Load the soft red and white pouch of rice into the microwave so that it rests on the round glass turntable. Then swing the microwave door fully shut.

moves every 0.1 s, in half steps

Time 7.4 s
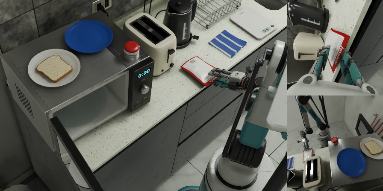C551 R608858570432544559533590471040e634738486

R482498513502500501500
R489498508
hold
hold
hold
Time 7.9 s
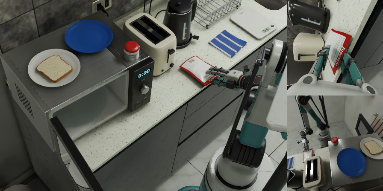C551 R606858571432543559533590472040e633738487

R501498498500500500460
hold
hold
hold
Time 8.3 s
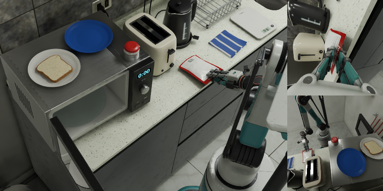C551 R606858571432543559532590472012e633738487

hold
hold
hold
hold
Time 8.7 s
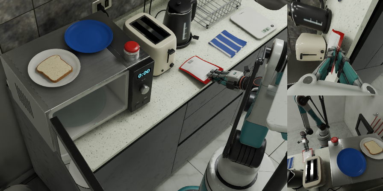C551 R606858571431540560530592474008e634739489

R504484493496500496500
R509466482497498496500
R520456456499498497500
R530454435499496497500
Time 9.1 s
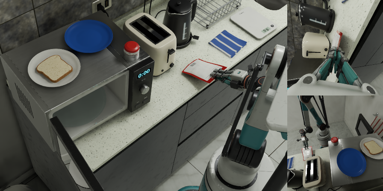C551 R609850565429539559530592475002e632735478

R536460415497492496500
R534470405500490500500
R530478399502488501500
R523484400502484501500
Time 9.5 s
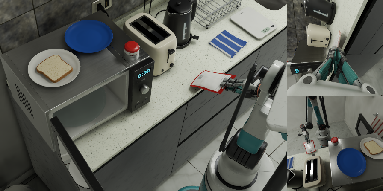C551 R617844544425541552533591476002e623733457

R505488400501476503500
R487490409499470502500
R465492427499466502500
R448492443501464503500
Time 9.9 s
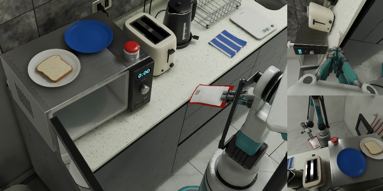C551 R612843526415541533538591484002e617733451

R438492458502462505500
R427492466500462504500
R420492472500464504500
R412492470501466507500
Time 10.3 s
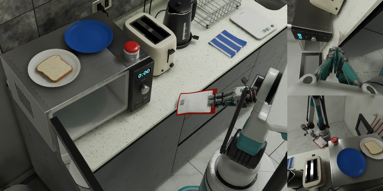C551 R595842519409540508539592494002e619734449

R407492467501466507500
R405490466501466507500
R403490461500468509500
R404490459498472508500
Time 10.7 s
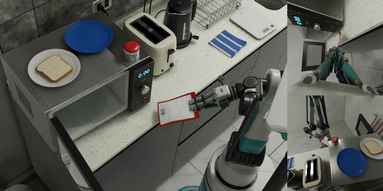C551 R574841511408536485536593503002e622733451

R408490456499476506500
R407488454499480506500
R407488454498484508500
R408490456498488508500
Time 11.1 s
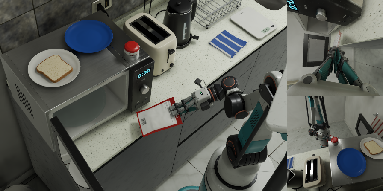C551 R552840501410534471533594508002e625733451

R407490458498492508500
R406488460
R406488464497500505500
R406490469497504505500
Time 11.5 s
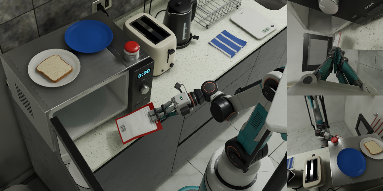C551 R530838493410531469531595507002e626733454

R407490476499510506500
R411490482499514506500
R425492489497514505500
R442492496497512505500
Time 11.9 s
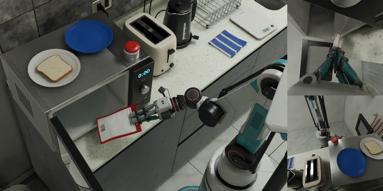C551 R512837490407529478529596504002e623733458

R470494498498508504500
hold
hold
R502496501
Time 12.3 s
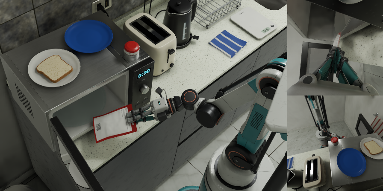C551 R509837490406529480529596503002e622733459

R500496500
R500496500500500504500
R492492498500504504500
R474488494502512505500
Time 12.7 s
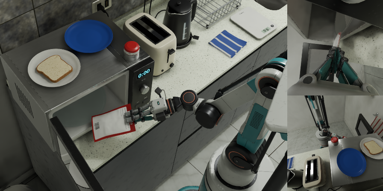C551 R507837490405528483528596503002e621733459

R458484490502520505500
R444480492501526507500
R437480500501528507500
R439482510502528505500
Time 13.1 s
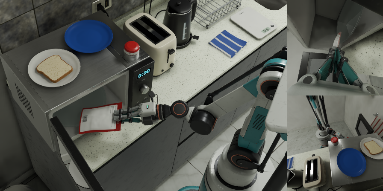C551 R494834489403525504525597499002e621733459

R440484517500526504500
R447486521500522504500
R454488524500518504500
R459490524501516503500
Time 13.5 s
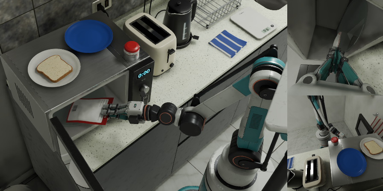C551 R483832495405524520523597495002e615734460

R459490524499516502500
R456492530499518502500
R453496537501520503500
R451498540501520503500
